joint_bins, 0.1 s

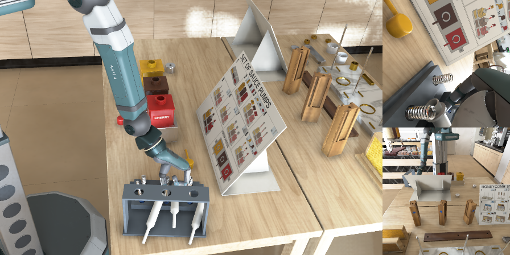R joints 71 97 68 -29 -38, 245 -564 840, -28 -31 -91, 74 -67 0, 17, tips 15 24 124, 15 69 125, 7 43 74. Torso joints 967. Base. Camera -292 -1109 1723, 56 53 -64, 72 -69 7

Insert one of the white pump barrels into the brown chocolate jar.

128 128 128 128 128 31 128 132 128 128 123 128 128 128 128 128 128 128 128
